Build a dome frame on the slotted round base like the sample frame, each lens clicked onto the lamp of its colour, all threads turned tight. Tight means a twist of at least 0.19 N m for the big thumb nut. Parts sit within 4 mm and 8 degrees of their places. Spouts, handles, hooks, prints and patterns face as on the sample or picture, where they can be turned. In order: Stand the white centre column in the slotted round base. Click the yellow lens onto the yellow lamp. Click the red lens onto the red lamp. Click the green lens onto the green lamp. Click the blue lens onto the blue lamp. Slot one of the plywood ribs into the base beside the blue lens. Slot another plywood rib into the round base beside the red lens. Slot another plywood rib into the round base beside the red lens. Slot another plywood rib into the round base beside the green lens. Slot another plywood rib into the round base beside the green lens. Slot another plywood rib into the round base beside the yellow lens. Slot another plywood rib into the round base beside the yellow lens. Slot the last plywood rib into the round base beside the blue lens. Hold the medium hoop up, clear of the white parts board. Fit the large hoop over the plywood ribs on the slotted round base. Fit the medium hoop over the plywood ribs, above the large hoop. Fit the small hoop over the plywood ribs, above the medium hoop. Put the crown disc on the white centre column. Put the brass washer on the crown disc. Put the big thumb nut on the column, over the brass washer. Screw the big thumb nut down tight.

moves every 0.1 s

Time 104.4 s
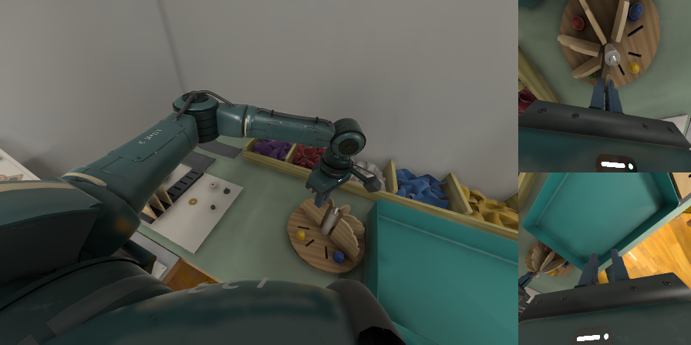C543 R616559264500600500555500417024e626521191 L543603323500600499416499446004e469541334 E526543

L500507500
L500506500
hold
hold
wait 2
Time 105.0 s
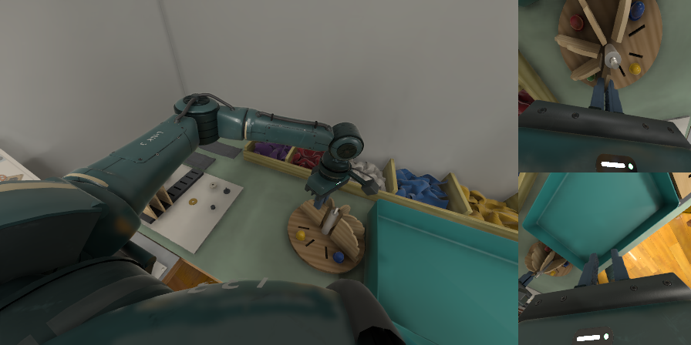C543 R616559264500600500555500417024e626521191 L543605324500600499416500446004e469542334 E526543

L500501500500501500511
hold
L500500500500500500500
hold
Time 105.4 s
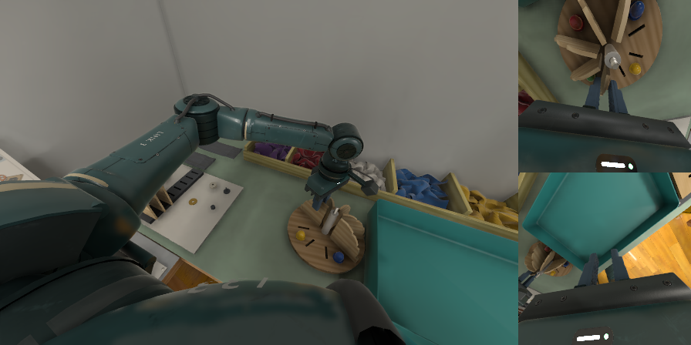C543 R616559264500600500555500417024e626521191 L543605323500600499415499447015e469542334 E526543

L500495500
L500488500
L499477500
L497467501
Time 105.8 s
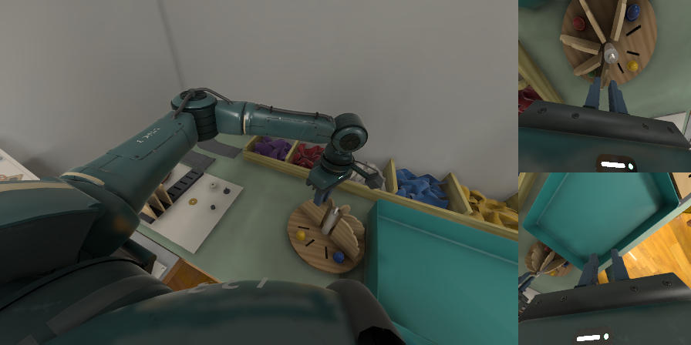C543 R616559264500600500555500417024e626521191 L543598324500600499415500447015e468540334 E526543

L491466501500499500500
L481472503500498500500
L467483505500496500500e468487504
L453492507500494500500
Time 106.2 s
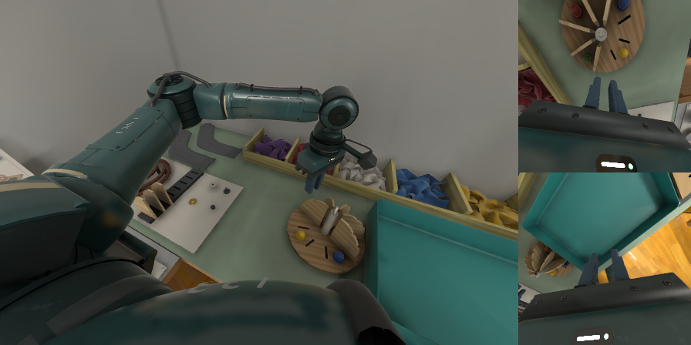C543 R616559264500600500555500417024e626521191 L532588325500600500418500443015e460533336 E526543

L444498508500493500505
L439499509500492500500
L437500509499490500500
L436500509499490501500
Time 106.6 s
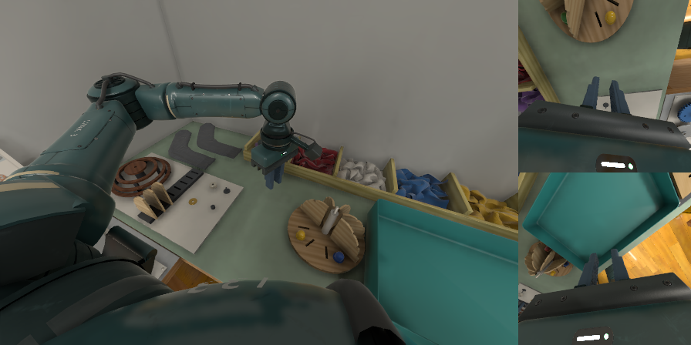C543 R616559264500600500555500417024e626521191 L507587329501600499426500433020e434534335 E526543

L435500509500489501500e437501479
L436500509500489501500e437501473
L436500509500489500500e442502467
L436500509500489501500
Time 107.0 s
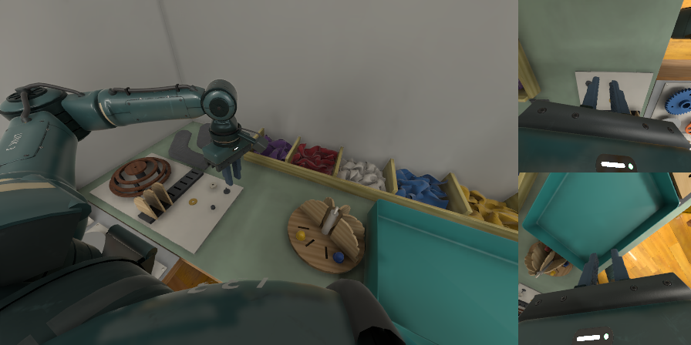C543 R616559264500600500555500417024e626521191 L479587334501600500438500422020e407535324 E526543

L436499509500490501500
L436499509499490501500
L436500509499491500500
L435500509500492500500
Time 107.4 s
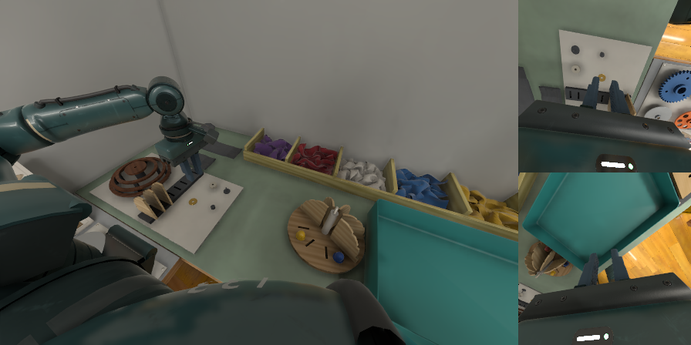C543 R616559264500600500555500417024e626521191 L452587338501600499449500414020e387539304 E526543

L436499508500493501500
L439499508
L446503507500498501500
L457508506
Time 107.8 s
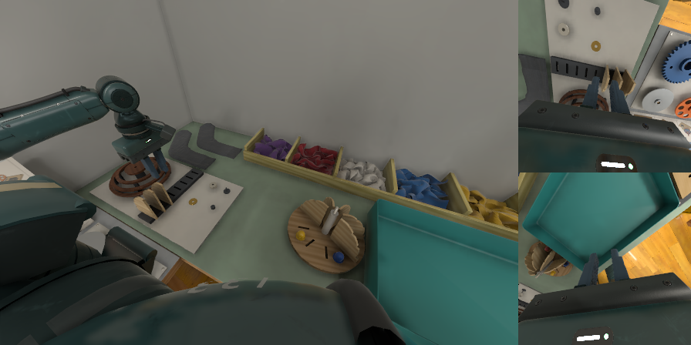C543 R616559264500600500555500417024e626521191 L427587341501600499454500411020e378540287 E526543

L470514505e495504483
L483520503e498504490
L492518501
hold
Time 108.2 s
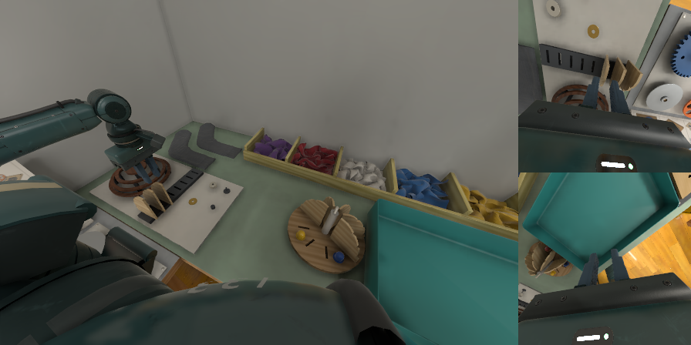C543 R616559264500600500555500417024e626521191 L421594342501600499454500411020e376541282 E526543

L500502500
hold
hold
L500507500
L501514500
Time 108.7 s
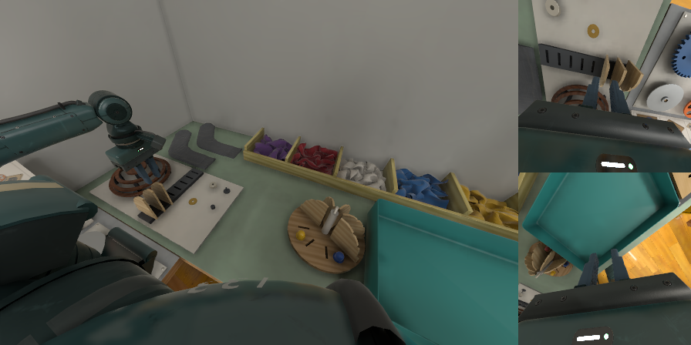C543 R616559264500600500555500417024e626521191 L421595342500600500454500411020e376541282 E526543

L500517500
L500517501
L500513500
L500509500
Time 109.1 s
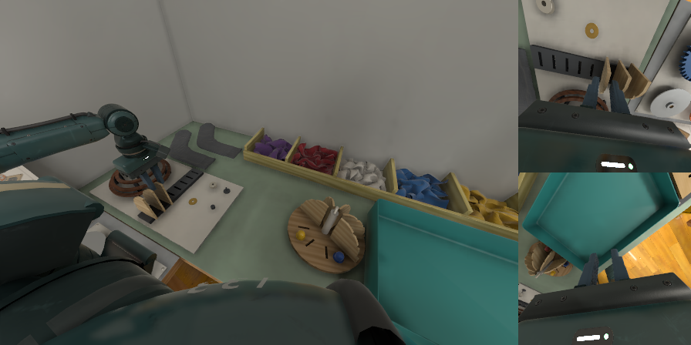C543 R616559264500600500555500417024e626521191 L421602342500600499454500411020e376541282 E526543

hold
hold
hold
L500500500500500500480
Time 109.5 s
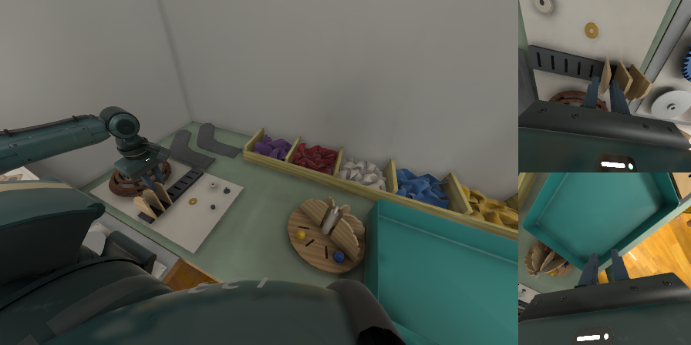C543 R616559264500600500555500417024e626521191 L421603342500600499454500411020e376541282 E526543

hold
hold
hold
hold
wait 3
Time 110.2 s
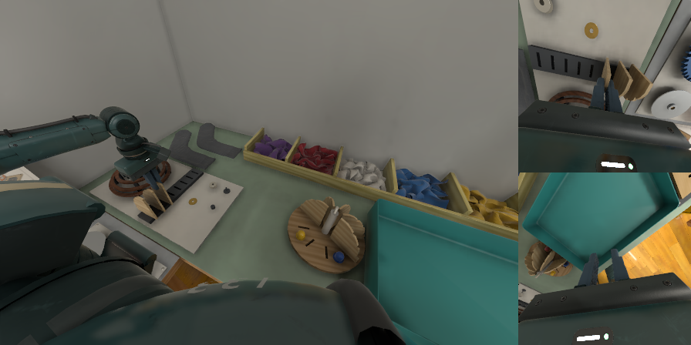C543 R616559264500600500555500417024e626521191 L421603342500600499454500411004e376541282 E526543

L500491500
L501481500
L507473498
L515470496
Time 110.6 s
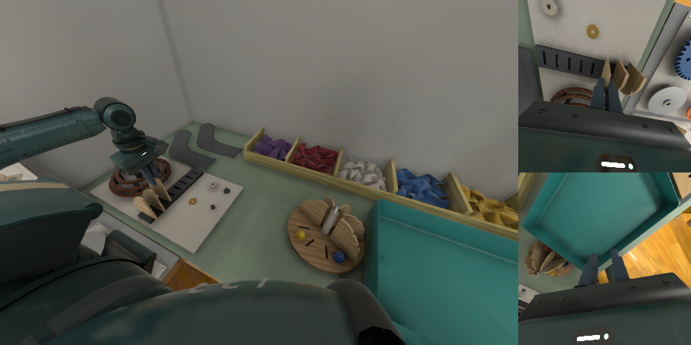C543 R616559264500600500555500417024e626521191 L422596342501600500454500411004e376541282 E526543

L528475494500498500500
L542483492500497500500
L554487490500497500500
L561488487500496500500
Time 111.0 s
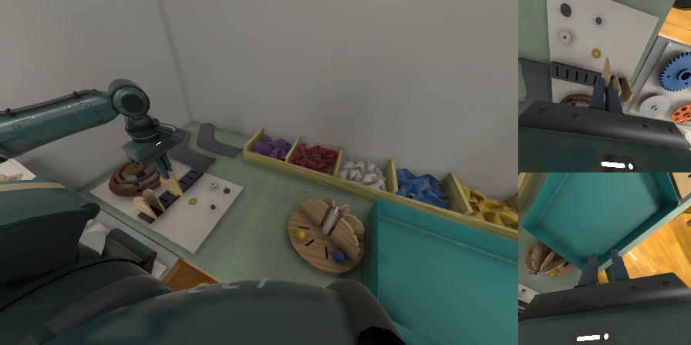C543 R616559264500600500555500417024e626521191 L438587339500600500457500410004e380540292 E526543

L564487486500495499500
L565487487499495499500e533490548
L565487487499495499500e541485549
L565487487500494499500e547485547
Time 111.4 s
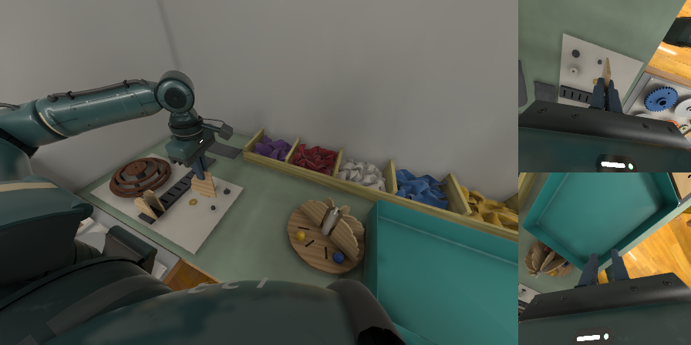C543 R616560264500600500555500417024e626521191 L466583332500600499464499407004e394537312 E526543

L564487487500494499500e552487543
L564486487500494499500e558486539
L564486486500495499500e561482532
L564487486500495499500
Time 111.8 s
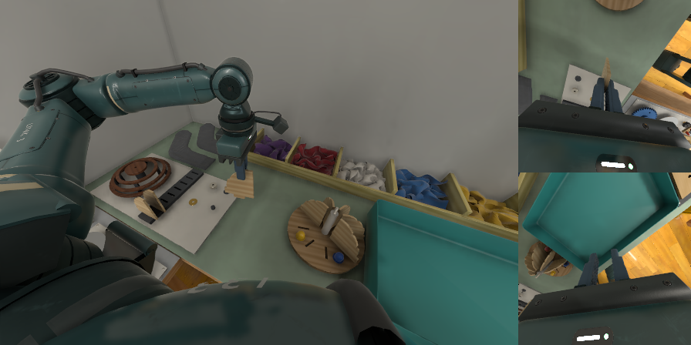C543 R616559264500600499555500417024e626521191 L493577326500600499472499404004e418530329 E526543

L564487486500495500500
L564487486500496500500
L562487487500498499500
L559489488e558487500
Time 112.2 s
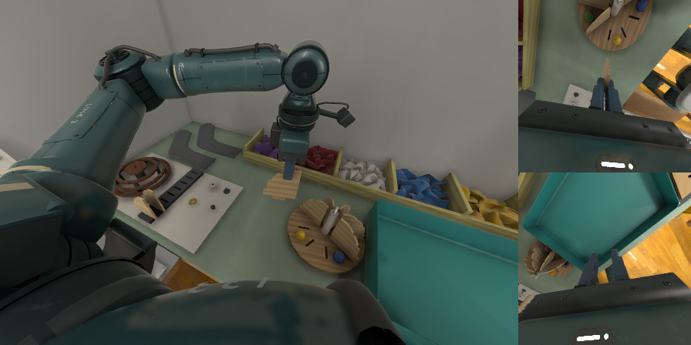C543 R616559264500600500555500417024e626521191 L520571320499600499477499403004e447524335 E526543

L549498490
L538509492
L523524496
L512537499
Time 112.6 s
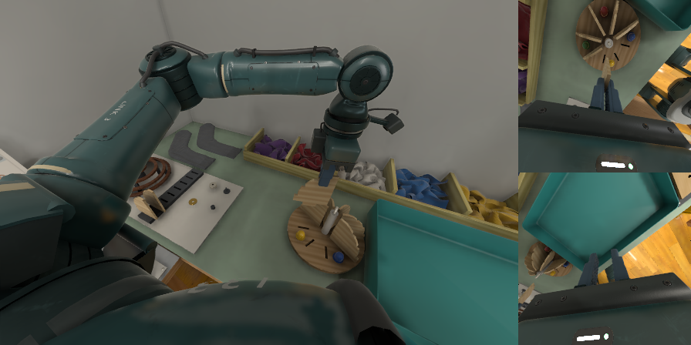C543 R616559264500600500555500417024e626521191 L537574316500600500477500403004e463524334 E526543

L505550499
L502556500500500500500
L500547500e501520502
L500532500
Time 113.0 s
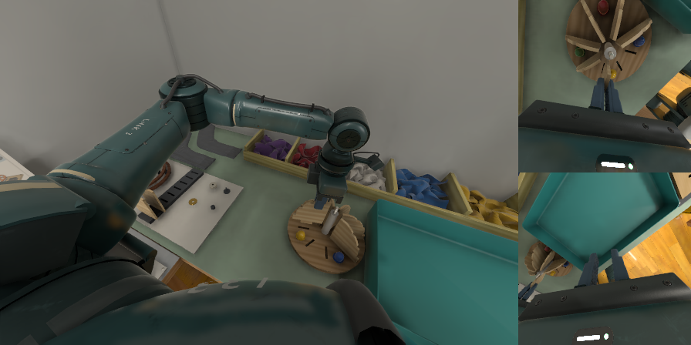C543 R616559264500600500555500417024e626521191 L538596316500600499477499403004e465534335 E526543

L500516500
hold
hold
hold
hold
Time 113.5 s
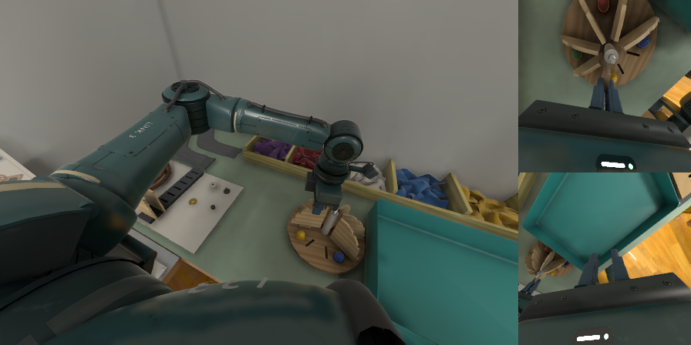C543 R616559264500600500555500417024e626521191 L538600316500600499477499403004e465536335 E526543

L499501500
L499503500
L499505500
L500506501
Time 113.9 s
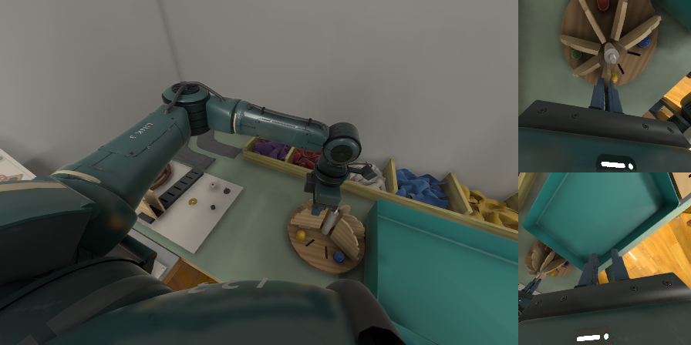C543 R616559264500600500555500417024e626521191 L538601316500600499477499403004e465537335 E526543

L500507501
L500508500
L500508500
L500506500
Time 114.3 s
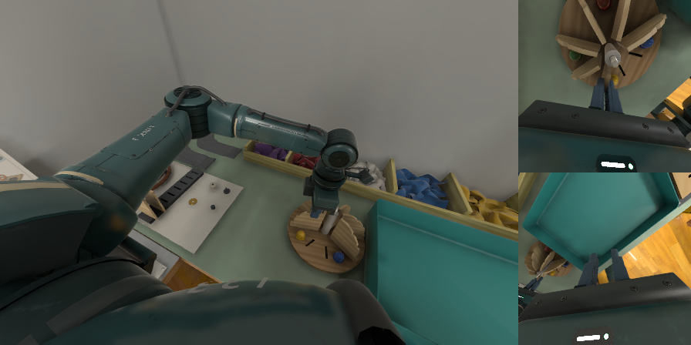C543 R616559264500600500555500417024e626521191 L538604316500600499477499403004e465539335 E526543

L500503500
hold
hold
L500500500500500500511
hold
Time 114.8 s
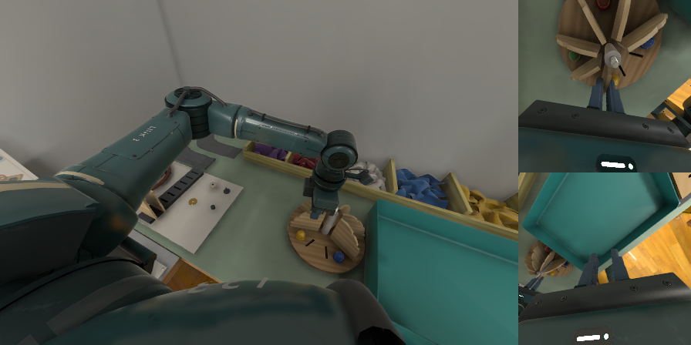C543 R616559264500600500555500417024e626521191 L538605316500600499477499403013e465539335 E526543

hold
hold
L500496500
L500488500
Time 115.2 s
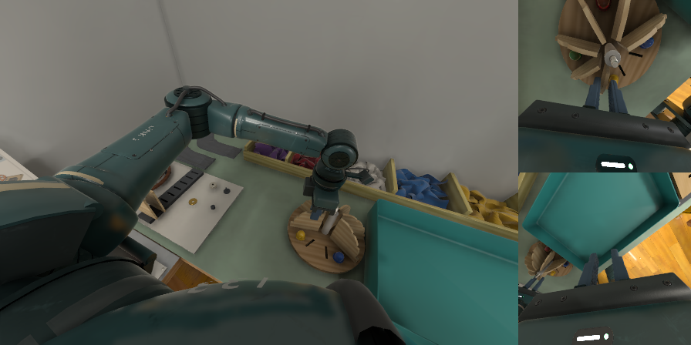C543 R616559264500600500555500417024e626521191 L538604316500600499477499403015e465539335 E526543

L500477500
L498468501
L491466502
L481472503500501500500
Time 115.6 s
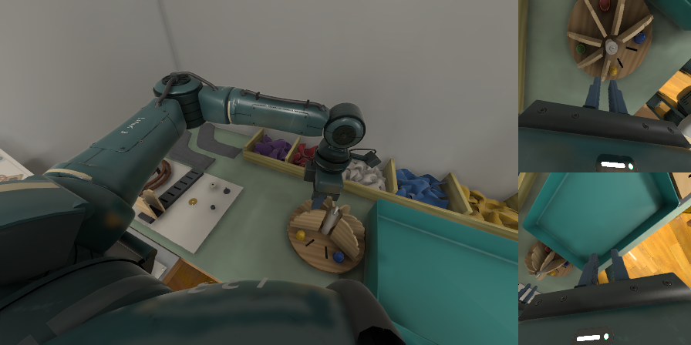C543 R616559264500600500555500417024e626521191 L535591317500600500477500403015e463533335 E526543

L468482504500502500500e468488502
L455492506500502500500
L445498508500503500505
L440500509500504500500
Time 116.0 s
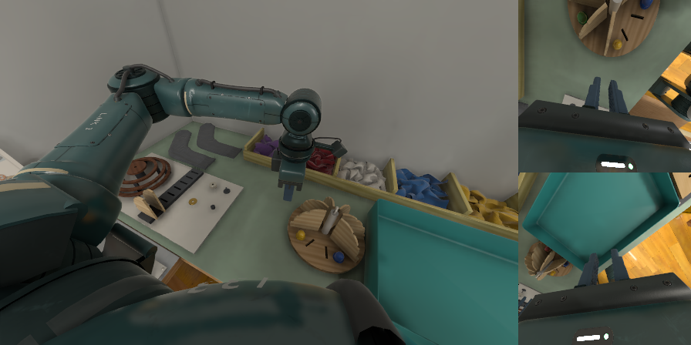C543 R616559264500600500555500417024e626521191 L515587320501600500473500404020e444531336 E526543

L437500510500505501500
L436500510500505501500e434503481
L436500509499505501500e434503474
L437499509499505501500
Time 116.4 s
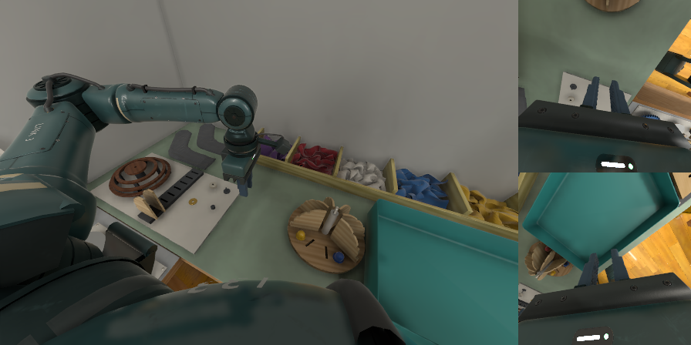C543 R616559264500600500555500417024e626521191 L488587324501600499466499406020e416532328 E526543

L437499509500505501500
L436499510500506501500
L436500510500505501500
L436500509500505501500
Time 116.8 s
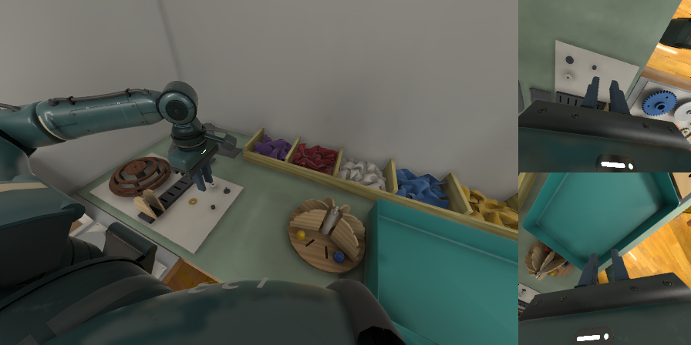C543 R616559264500600500555500417024e626521191 L461586328501600499459500409020e391537310 E526543

L436500509500504501500
L436499509500504501500
L438499509500503500500
L440500509e485509457
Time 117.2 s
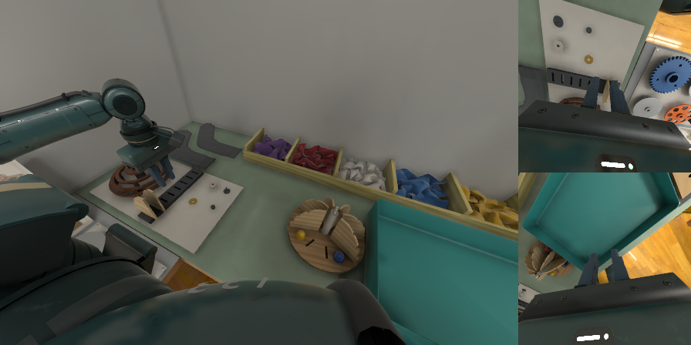C543 R616559264500600500555500417024e626521191 L435586333501600499455500411020e378541287 E526543

L446503508500501501500e490509466
L457509506
L471515505
L483520503
